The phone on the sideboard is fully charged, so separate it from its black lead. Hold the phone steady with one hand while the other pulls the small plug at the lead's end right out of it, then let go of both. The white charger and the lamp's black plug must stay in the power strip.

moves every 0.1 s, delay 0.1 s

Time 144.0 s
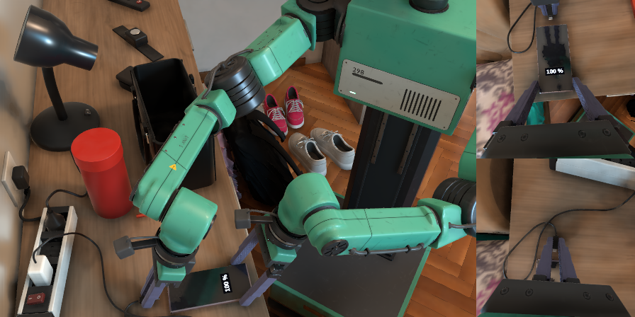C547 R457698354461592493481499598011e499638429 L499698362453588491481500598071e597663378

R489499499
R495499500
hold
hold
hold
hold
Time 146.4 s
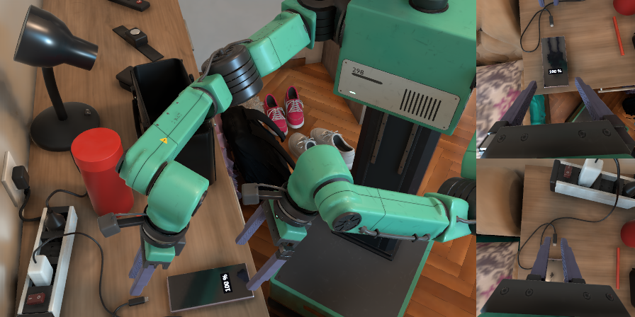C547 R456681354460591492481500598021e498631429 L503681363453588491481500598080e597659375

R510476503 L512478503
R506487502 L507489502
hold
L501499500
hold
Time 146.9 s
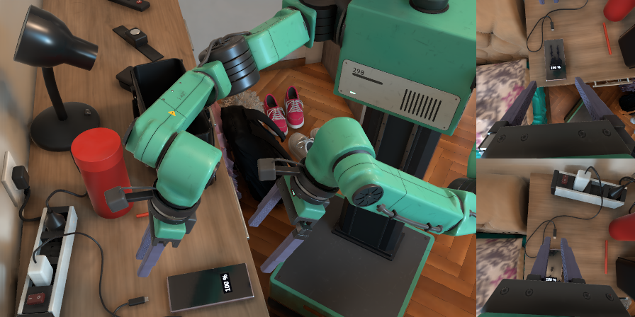C547 R460670354460591493481500598021e497627430 L508671364453588491481500598080e598656372

hold
hold
R501499501
R501499500
hold
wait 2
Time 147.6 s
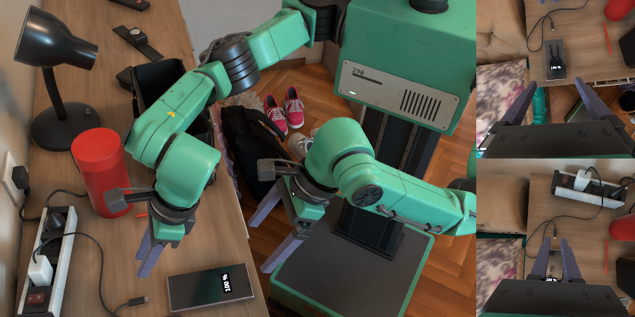C547 R460670354460592493481500598021e497627429 L508671363453588491481500598080e598656372

hold
hold
hold
hold
hold
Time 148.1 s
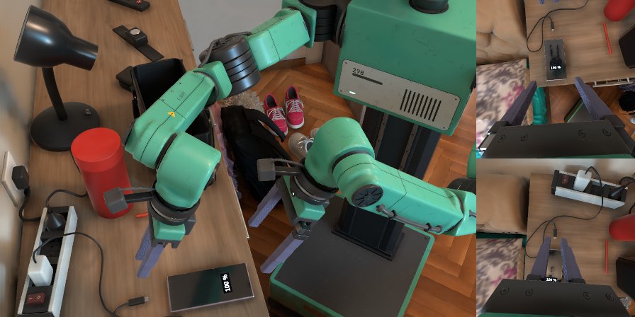C547 R460670354460592493481500598021e497627429 L508671363453588491481500598080e598656372

hold
hold
hold
hold
hold
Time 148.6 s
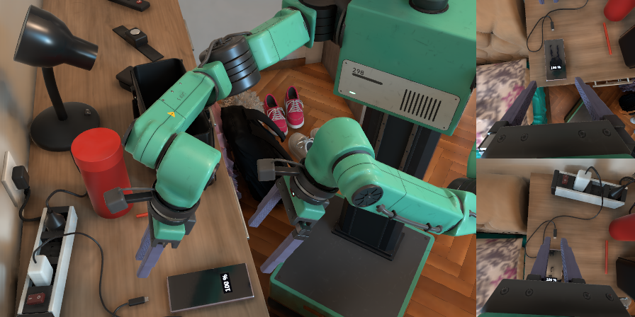C547 R460670354460592493481500598021e497627429 L508671363453588491481500598080e598656372

done
